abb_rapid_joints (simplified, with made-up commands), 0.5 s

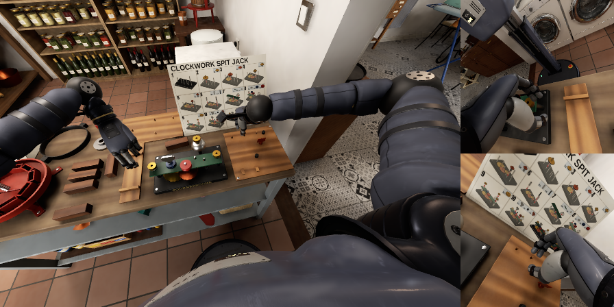R joints 89 50 -105 117 42 -69 85, 541 -190 930, 4 -2 -100, 100 -8 4, 21, tips 15 29 124, 24 65 125, 7 65 125, -10 40 66, -21 39 60. L joints 79 38 -82 75 115 -108 -117, 495 219 953, 0 -1 -100, 93 37 -1, 34, tips 15 -22 124, 23 -71 126, 6 -71 125, -10 -40 66, -22 -40 59. Torso joints 701. Base. Camera 120 -21 1402, 55 -16 -82, -28 -96 0
T_ROB_R: MoveAbsJ [89.4,50.1,-104.6,117.3,41.9,-69.4,84.5], v10, fine, tool0;
T_ROB_R: g_MoveTo 21.2;
T_ROB_R: Set_thumb [14.8,28.8,124.2];
T_ROB_R: Set_index [23.8,65.0,124.9];
T_ROB_R: Set_middle [6.9,65.1,124.7];
T_ROB_R: Set_ring [-9.7,40.2,65.6];
T_ROB_R: Set_little [-21.4,38.8,59.5];
T_ROB_L: MoveAbsJ [79.4,38.2,-81.9,75.4,114.5,-107.9,-116.9], v10, fine, tool0;
T_ROB_L: g_MoveTo 34.0;
T_ROB_L: Set_thumb [15.3,-22.1,124.1];
T_ROB_L: Set_index [23.2,-71.0,125.6];
T_ROB_L: Set_middle [6.4,-71.2,125.0];
T_ROB_L: Set_ring [-10.0,-40.2,66.0];
T_ROB_L: Set_little [-21.6,-39.6,59.0];
Set_torso [700.9];
Set_base [0.0,0.0,0.0];

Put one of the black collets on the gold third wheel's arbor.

T_ROB_R: MoveAbsJ [86.8,62.3,-106.7,106.8,44.6,-50.4,68.0], v300, fine, tool0;
T_ROB_R: g_MoveTo 21.3;
T_ROB_R: Set_thumb [14.7,28.7,124.2];
T_ROB_R: Set_index [23.7,65.0,124.9];
T_ROB_R: Set_ring [-9.8,40.3,65.2];
T_ROB_R: Set_little [-20.8,38.9,59.0];
T_ROB_L: MoveAbsJ [79.3,38.2,-82.0,75.3,114.4,-107.8,-117.0], v10, fine, tool0;
T_ROB_L: g_MoveTo 34.1;
T_ROB_L: Set_thumb [15.2,-22.1,124.1];
T_ROB_L: Set_index [23.1,-71.6,125.7];
T_ROB_L: Set_middle [6.4,-71.1,125.1];
T_ROB_L: Set_ring [-10.0,-40.2,65.6];
T_ROB_L: Set_little [-21.0,-39.6,58.5];
Set_torso [702.2];
